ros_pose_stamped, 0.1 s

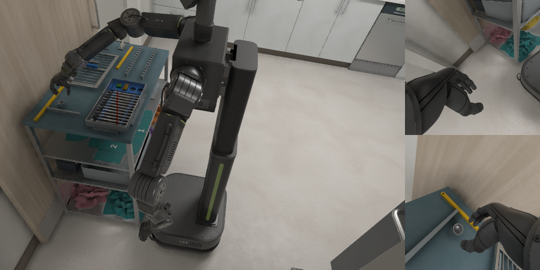R 677 -58 928, -1 0 -100, 99 11 -1, 40, tips 13 13 105, 20 66 105, 5 66 105, -8 34 56, -18 32 50. L 141 381 595, -26 0 -97, -97 0 26, 30, tips 13 -18 105, 18 -61 105, 3 -60 105, -10 -61 102, -23 -62 92. Base. Camera -16 910 1807, 1 -70 -72, -98 -13 11
right_pose: {position: {x: 0.6768, y: -0.0583, z: 0.9281}, orientation: {x: -0.667, y: -0.745, z: 0.002, w: 0.006}}
right_gripper: {position: 0.0400}
right_thumb: {thumb_x: 0.0127, thumb_y: 0.0131, thumb_z: 0.1045}
right_index: {index_x: 0.0202, index_y: 0.0657, index_z: 0.1051}
right_middle: {middle_x: 0.0055, middle_y: 0.0656, middle_z: 0.1052}
right_ring: {ring_x: -0.0082, ring_y: 0.0340, ring_z: 0.0555}
right_little: {little_x: -0.0179, little_y: 0.0324, little_z: 0.0498}
left_pose: {position: {x: 0.1410, y: 0.3810, z: 0.5955}, orientation: {x: 0.701, y: -0.701, z: -0.091, w: 0.092}}
left_gripper: {position: 0.0300}
left_thumb: {thumb_x: 0.0126, thumb_y: -0.0179, thumb_z: 0.1046}
left_index: {index_x: 0.0177, index_y: -0.0608, index_z: 0.1051}
left_middle: {middle_x: 0.0034, middle_y: -0.0603, middle_z: 0.1053}
left_ring: {ring_x: -0.0104, ring_y: -0.0613, ring_z: 0.1023}
left_little: {little_x: -0.0232, little_y: -0.0624, little_z: 0.0919}
base: {forward: 0.0000, left: 0.0000, turn_left: 0.000}

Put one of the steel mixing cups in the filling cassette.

right_pose: {position: {x: 0.6898, y: -0.0444, z: 0.9094}, orientation: {x: -0.705, y: -0.709, z: 0.000, w: 0.000}}
right_thumb: {thumb_x: 0.0124, thumb_y: 0.0126, thumb_z: 0.1045}
right_index: {index_x: 0.0202, index_y: 0.0665, index_z: 0.1055}
right_ring: {ring_x: -0.0083, ring_y: 0.0340, ring_z: 0.0551}
right_little: {little_x: -0.0175, little_y: 0.0324, little_z: 0.0492}
left_pose: {position: {x: 0.1406, y: 0.3810, z: 0.5954}, orientation: {x: 0.701, y: -0.701, z: -0.091, w: 0.092}}
left_gripper: {position: 0.0299}
left_thumb: {thumb_x: 0.0126, thumb_y: -0.0176, thumb_z: 0.1041}
left_index: {index_x: 0.0176, index_y: -0.0601, index_z: 0.1052}
left_ring: {ring_x: -0.0104, ring_y: -0.0612, ring_z: 0.1023}
left_little: {little_x: -0.0232, little_y: -0.0623, little_z: 0.0919}
base: {forward: -0.0002, left: 0.0000, turn_left: 0.000}
